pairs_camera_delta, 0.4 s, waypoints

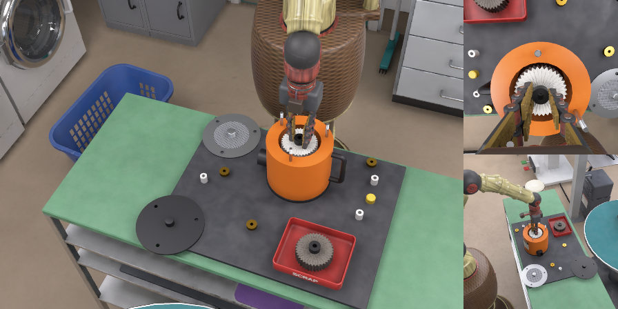R 169 -47 1416, 7 63 78, -92 -26 29, 25. Base. Camera 2124, -7 -63 -78

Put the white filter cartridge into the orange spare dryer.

position x=+2 y=+19 z=+24 rotation rx=-0.1 ry=+0.1 rz=+0.0 grip=-11
